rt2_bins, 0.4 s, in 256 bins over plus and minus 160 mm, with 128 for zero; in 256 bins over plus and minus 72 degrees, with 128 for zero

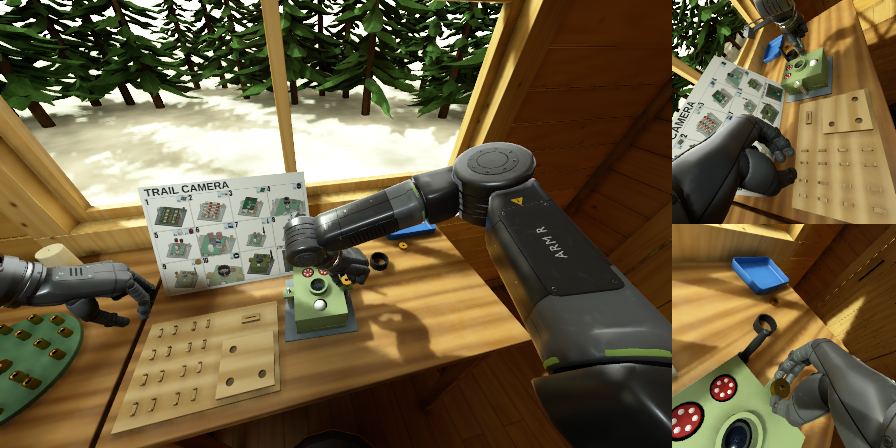R 433 -125 86, 1 0 -100, 27 -96 0, 20, tips 15 27 124, 23 62 125, 6 63 125, -10 43 56, -22 42 51. L 379 290 173, 0 1 -100, -51 86 0, 13, tips 15 -33 125, 24 -61 126, 7 -61 126, -10 -41 66, -22 -39 59. Base. Camera 94 -16 569, 74 -17 -65, -22 -98 1

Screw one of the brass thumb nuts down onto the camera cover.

0 127 128 128 128 128 97 242 128 128 128 128 128 128 128 128 128 128 128 128 128 128 128 128 128 128 128 128 128 223 128 128 128 128 128 128 128 128 128 128 128 128 128 128 128 128 128 128
